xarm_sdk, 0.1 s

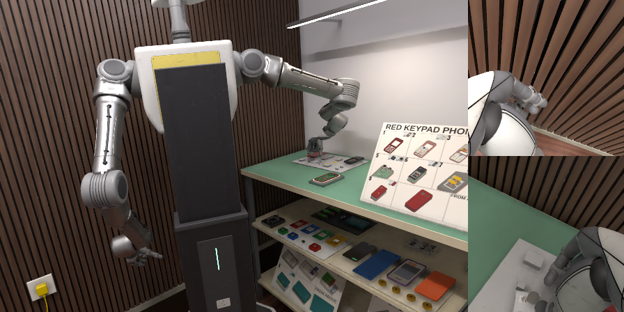R 382 -640 881, -5 21 -98, 93 36 3, 10, tips 17 32 122, 18 69 124, 6 47 80, -11 44 71. L 169 250 623, 36 -67 -66, -63 -69 36, 104, tips 9 10 133, 25 -112 135, 6 -113 135, -11 -113 131. Base. Camera -1014 68 1319, 95 -18 -25, -22 -97 -11
right.set_servo_cartesian([382.1, -640.0, 881.4, 178.2, -12.6, 111.2])
right.set_gripper_position(80)
right.move_thumb(16.6, 32.2, 122.3)
right.move_index(18.2, 69.5, 123.5)
right.move_middle(6.4, 46.8, 80.0)
right.move_ring(-10.6, 43.5, 71.2)
left.set_servo_cartesian([168.5, 249.7, 622.7, 151.5, -41.8, -22.5])
left.set_gripper_position(850)
left.move_thumb(8.8, 9.9, 133.1)
left.move_index(24.9, -112.4, 134.9)
left.move_middle(6.4, -112.6, 135.3)
left.move_ring(-11.4, -113.3, 131.3)
base.move(0.0, 0.0, 0.0)

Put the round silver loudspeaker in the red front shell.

right.set_servo_cartesian([381.2, -638.3, 878.8, 178.3, -12.6, 111.2])
right.set_gripper_position(78)
right.move_index(18.2, 69.2, 123.5)
right.move_middle(6.2, 47.3, 80.3)
right.move_ring(-10.6, 43.4, 71.0)
left.set_servo_cartesian([168.5, 249.4, 622.8, 151.5, -41.8, -22.5])
left.move_middle(6.5, -112.5, 135.3)
base.move(0.1, -0.3, 0.0)
